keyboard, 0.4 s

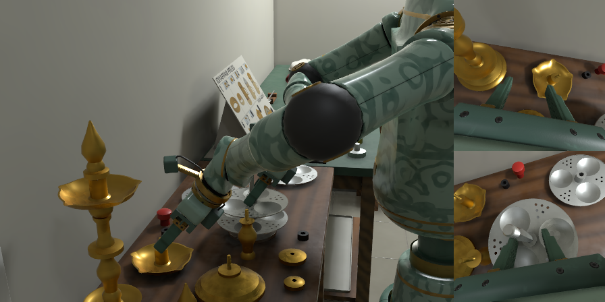R 41 499 1111, -55 82 15, 26 0 97, 44. L -124 477 888, -61 77 20, 31 0 95, 60. Base. Camera 593, -1 33 94, 100 4 0

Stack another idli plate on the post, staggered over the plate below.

R> d30 r27 w2 q1 z16 L> a7 r4 w48 k1 e5 l2
